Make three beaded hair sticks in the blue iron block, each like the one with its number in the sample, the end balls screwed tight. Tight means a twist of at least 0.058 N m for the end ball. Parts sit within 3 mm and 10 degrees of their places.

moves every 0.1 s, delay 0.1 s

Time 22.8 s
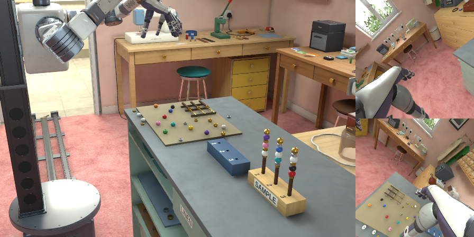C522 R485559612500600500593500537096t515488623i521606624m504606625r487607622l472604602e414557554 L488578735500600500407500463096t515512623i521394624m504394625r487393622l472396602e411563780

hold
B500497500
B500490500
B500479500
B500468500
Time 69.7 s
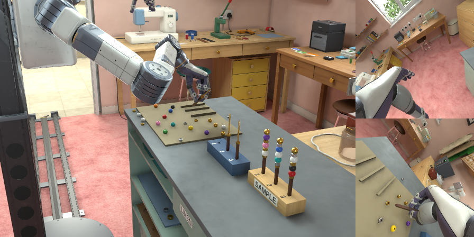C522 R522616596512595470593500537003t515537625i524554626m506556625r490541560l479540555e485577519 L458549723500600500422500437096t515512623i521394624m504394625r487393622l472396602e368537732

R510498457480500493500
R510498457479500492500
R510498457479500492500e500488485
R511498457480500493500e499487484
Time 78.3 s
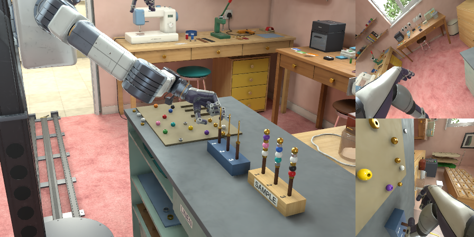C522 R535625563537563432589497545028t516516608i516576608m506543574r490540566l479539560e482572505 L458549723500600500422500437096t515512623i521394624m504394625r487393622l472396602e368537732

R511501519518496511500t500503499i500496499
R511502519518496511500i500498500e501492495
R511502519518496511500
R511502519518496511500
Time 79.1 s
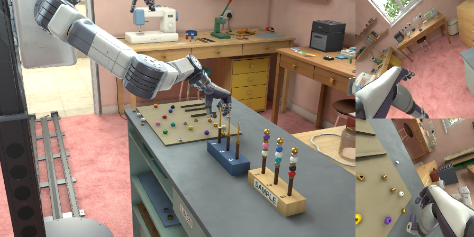C522 R541628578519593468585501553016t516524606i517567608m506543573r490540566l479539559e483569503 L458549723500600500422500437096t515512623i521394624m504394625r487393622l472396602e368537732

R511505518517496510500
R510510516515496509500
R507518513512497507500
R505523508508498505500
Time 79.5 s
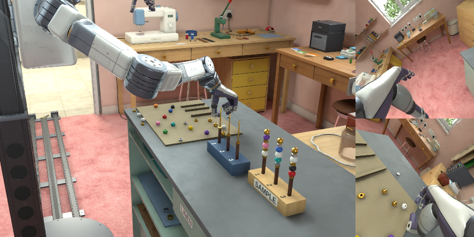C522 R545631587505600492581501558015t517526606i517568607m506544574r490540566l479539560e483569504 L458549723500600500422500437096t515512623i521394624m504394625r487393622l472396602e368537732

R502522504
R501515501502500500500e500503502
hold
R500502499
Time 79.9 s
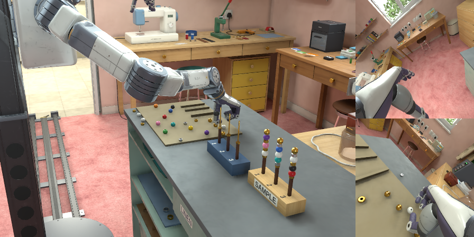C522 R546638589500600499580500560015t517526606i517568607m506544574r490540566l479539560e483572506 L458549723500600500422500437096t515512623i521394624m504394625r487393622l472396602e368537732

R500500500500500500500
hold
R500500500
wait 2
R500501500
R500503500
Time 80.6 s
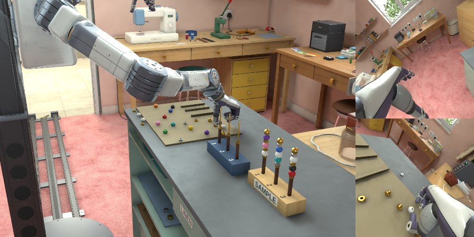C522 R546639589500600500580500560015t517526606i517568607m506544574r490540566l479539560e483572506 L458549723500600500422500437096t515512623i521394624m504394625r487393622l472396602e368537732

R500506500
R500507499
R500507499
R499507500
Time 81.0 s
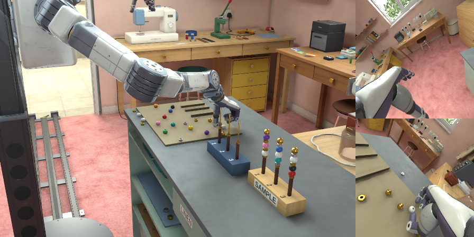C522 R546641589500600500580500560015t517526606i517568607m506544574r490540566l479539560e483572507 L458549723500600500422500437096t515512623i521394624m504394625r487393622l472396602e368537732

R499507501
R500507500
R500505500
R500504500
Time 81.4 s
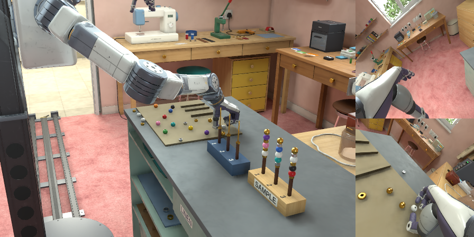C522 R546643589500600500580500560015t517526606i517568607m506544574r490540566l479539560e482573507 L458549723500600500422500437096t515512623i521394624m504394625r487393622l472396602e368537732

R500503500
R500503500
R500503500
R500503500
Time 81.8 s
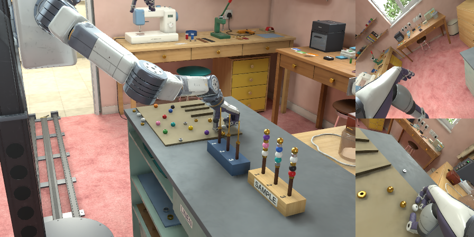C522 R546644589500600500580500560015t517526606i517568607m506544574r490540566l479539560e482574507 L458549723500600500422500437096t515512623i521394624m504394625r487393622l472396602e368537732

R500503500
R500500500i500500501
hold
hold
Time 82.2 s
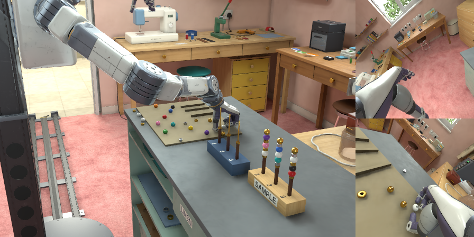C522 R546645589501600500580500560015t517526606i517568607m506544574r490540566l479539560e482574508 L458549723500600500422500437096t515512623i521394624m504394625r487393622l472396602e368537732

hold
Ri499500501
hold
Rt500505500i500495500
hold
Ri501495500
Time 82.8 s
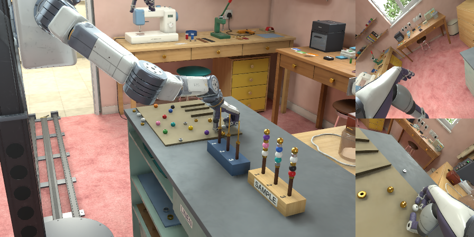C522 R546645589501600500580500560012t517528606i517566608m506544574r490540566l479539560e482574508 L458549723500600500422500437096t515512623i521394624m504394625r487393622l472396602e368537732

Rt500502500i501495500
Ri501495500
Rt500502500i500495500
Rt500499500i499500500
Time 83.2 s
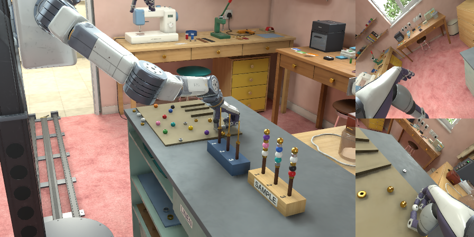C522 R546645589500600500580500560006t517531606i518560608m506544574r490540566l479539560e482574507 L458549723500600500422500437096t515512623i521394624m504394625r487393622l472396602e368537732

Rt500501499i500499499m500500499r500500498l500500499
Rt501503498i501498498m500500497r500500497l501500497
Ri501496499
Rt500503499m500500497r500500497l501500497
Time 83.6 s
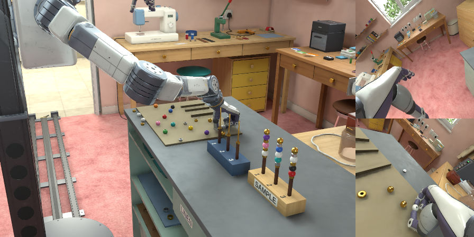C522 R546645589500600500580500560005t518532606i519560607m506544572r490540564l479539558e482574507 L458549723500600500422500437096t515512623i521394624m504394625r487393622l472396602e368537732

Rm500500497r500500497l500500498
Rm500500497r500500497l500500498
Rm500500497r500500497l500500498
R500499500
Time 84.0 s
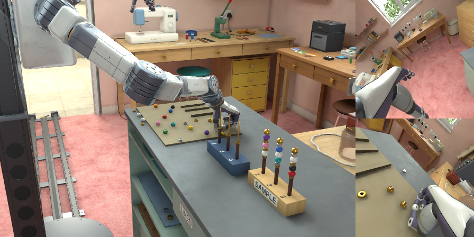C522 R546645589501600500580500560004t518533606i519560608m506544569r490540561l479539555e482574507 L458549723500600500422500437096t515512623i521394624m504394625r487393622l472396602e368537732

R500494500i500496498m500500497r500501498l500501498
R500486500
R500474499
R498465492m500501499r499501499l500501499
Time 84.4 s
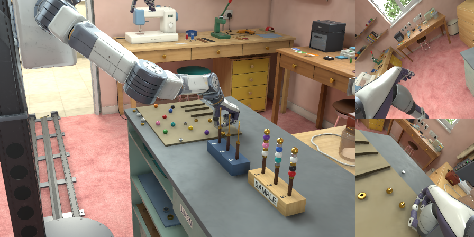C522 R546642589500600500580500560004t518533606i518560608m506544565r491541559l479540553e482573507 L458549723500600500422500437096t515512623i521394624m504394625r487393622l472396602e368537732

R496459478
R493456464500499500500
R492457455500498500500
R491459451500498501500
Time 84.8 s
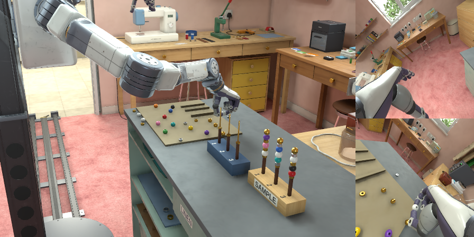C522 R545628582501600500580499560004t518533606i518559608m506545564r490541558l478541552e481566498 L458549723500600500422500437096t515512623i521394624m504394625r487393622l472396602e368537732

R491459451500498501500
R490459451
R491459452
R491461452500499501500
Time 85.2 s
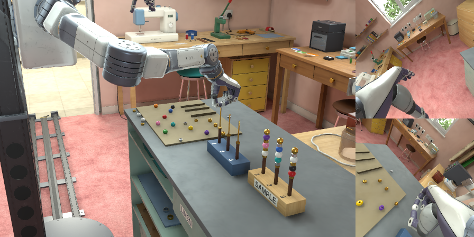C522 R541611561501600500579499562004t518533606i518559608m506545564r490541558l478541552e473554483 L458549723500600500422500437096t515512623i521394624m504394625r487393622l472396602e368537732

R492463455500498501500
R492472461
R495487471500499500500
R496503481
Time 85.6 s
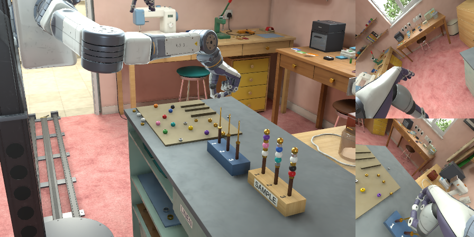C522 R539599547500600500578500563004t518533606i518559608m506545564r490541558l478541552e462544473 L458549723500600500422500437096t515512623i521394624m504394625r487393622l472396602e368537732

R499513491
R500513497
R500509500
R500503500
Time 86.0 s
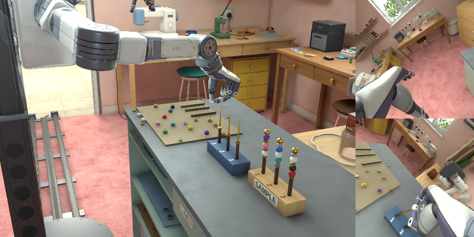C522 R538602542500600500577500563004t518533606i518559608m506545564r490541558l478541552e460542471 L458549723500600500422500437096t515512623i521394624m504394625r487393622l472396602e368537732

hold
hold
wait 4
R500502500
R501504500
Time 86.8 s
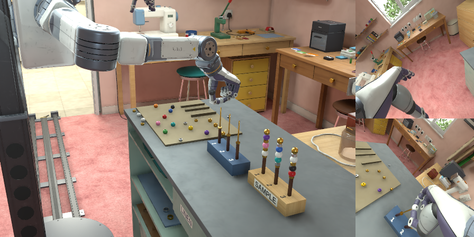C522 R538602542500600500577500563004t518533606i518559608m506545564r490541558l478541552e460542471 L458549723500600500422500437096t515512623i521394624m504394625r487393622l472396602e368537732

R501506499
R501506499
R501506500
R500506500
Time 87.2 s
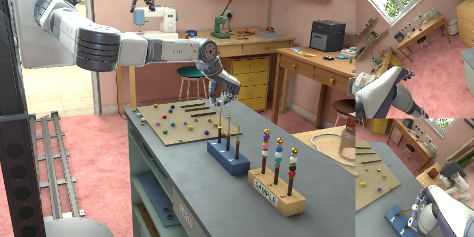C522 R538604541500600500577500563004t518533606i518559608m506545564r490541558l478541552e460543471 L458549723500600500422500437096t515512623i521394624m504394625r487393622l472396602e368537732

R500504500
R500503500
R500502500
R500504500
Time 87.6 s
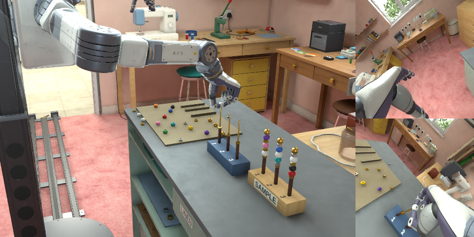C522 R538606542500600500577500563004t518533606i518559608m506545564r490541558l478541552e460543471 L458549723500600500422500437096t515512623i521394624m504394625r487393622l472396602e368537732

R500505500
R500506500
R500506500
R500506500
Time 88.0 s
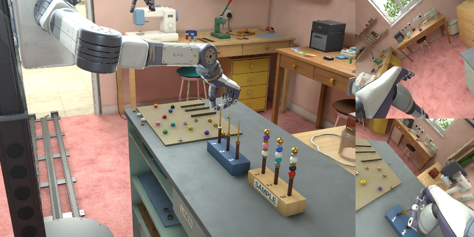C522 R538607542500600500577500563004t518533606i518559608m506545564r490541558l478541552e460544471 L458549723500600500422500437096t515512623i521394624m504394625r487393622l472396602e368537732

R500506500
R500506500
R500506500
R500507500
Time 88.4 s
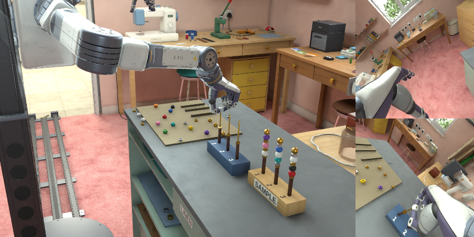C522 R538610542500600500577500563004t518533606i518559608m506545564r490541558l478541552e460544471 L458549723500600500422500437096t515512623i521394624m504394625r487393622l472396602e368537732

R500507500
R500506500
R500506500
R500506500
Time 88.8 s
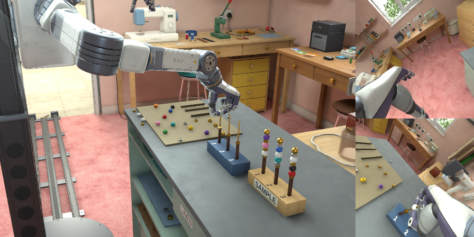C522 R538612541500600500577500563004t518533606i518559608m506545564r490541558l478541552e461545472 L458549723500600500422500437096t515512623i521394624m504394625r487393622l472396602e368537732

R500506500
R500506500
R500506500
R500507500
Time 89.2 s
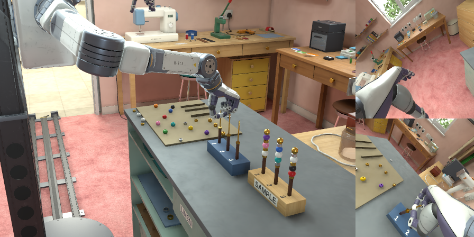C522 R538614541500600500577500563004t518533606i518559608m506545564r490541558l478541552e461546472 L458549723500600500422500437096t515512623i521394624m504394625r487393622l472396602e368537732

R500506500
R500506500
R500506500
R500507500
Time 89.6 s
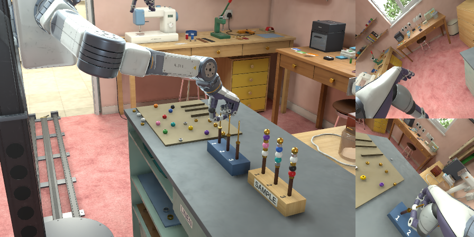C522 R538617542500600500577500563004t518533606i518559608m506545564r490541558l478541552e461546472 L458549723500600500422500437096t515512623i521394624m504394625r487393622l472396602e368537732

R500507500
R500506500
R500506500t498502499r500501499
R500506500
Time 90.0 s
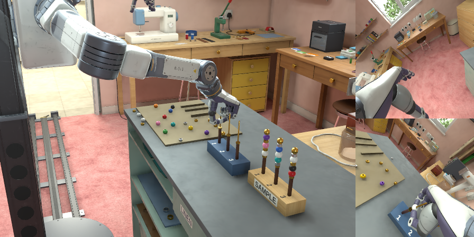C522 R538619542500600500577500563004t518533606i518559608m506545564r490541558l478541552e462547473 L458549723500600500422500437096t515512623i521394624m504394625r487393622l472396602e368537732

R500507500
R500506500
R500505500
R500504500t500501499i500497499
